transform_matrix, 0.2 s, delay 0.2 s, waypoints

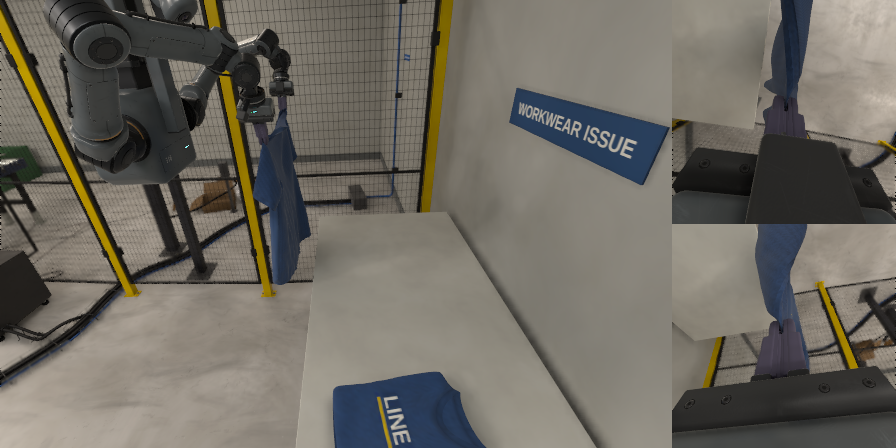R 394 -54 1461, -1 34 -94, -100 -1 0, 3. L 388 353 1460, 0 -34 -94, -100 -1 1, 3. Base. Camera 644 -1037 1713, -4 87 -49, 100 2 -5
right matrix: 0.012 -1.000 -0.006 0.394 -0.939 -0.013 0.343 -0.054 -0.343 0.002 -0.939 1.461; gripper: 0.003
left matrix: 0.015 -1.000 -0.001 0.388 -0.939 -0.013 -0.343 0.353 0.343 0.006 -0.939 1.460; gripper: 0.003
base: 0.000 0.000 0.000

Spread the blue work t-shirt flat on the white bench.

right matrix: 0.015 -1.000 0.002 0.394 -0.942 -0.014 0.336 -0.054 -0.336 -0.007 -0.942 1.421; gripper: 0.000
left matrix: 0.008 -1.000 0.000 0.378 -0.941 -0.008 -0.338 0.353 0.338 0.003 -0.941 1.420; gripper: 0.000
